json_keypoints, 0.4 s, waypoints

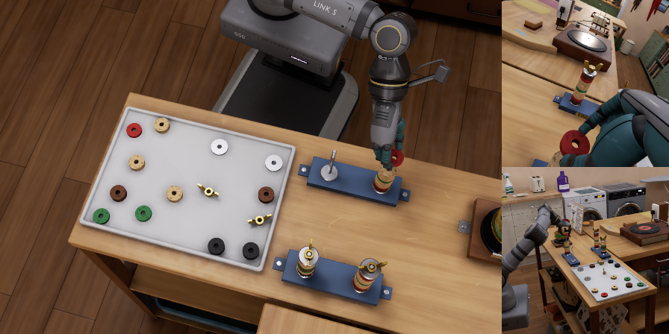R 426 400 159, 1 37 -93, 100 -2 0, 17, tips 13 18 104, 13 59 105, 5 37 57. Base. Camera 920 394 1107, -35 -20 -92, -45 89 -2
{"arm": {"points": [425.2, 355.4, 270.9, 407.4, 400.0, 159.4, 444.5, 399.1, 159.3], "thumb": [12.6, 18.4, 104.1], "index": [12.7, 58.9, 105.2], "middle": [5.5, 37.3, 56.5]}, "base": [0.0, 0.0, 0.000]}

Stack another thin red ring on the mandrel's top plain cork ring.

{"arm": {"points": [424.5, 355.9, 237.4, 414.4, 400.4, 125.8, 436.9, 399.5, 125.7], "thumb": [12.6, 21.4, 104.1], "index": [12.6, 55.9, 105.2], "middle": [5.5, 36.9, 56.5]}, "base": [0.0, -0.1, 0.000]}
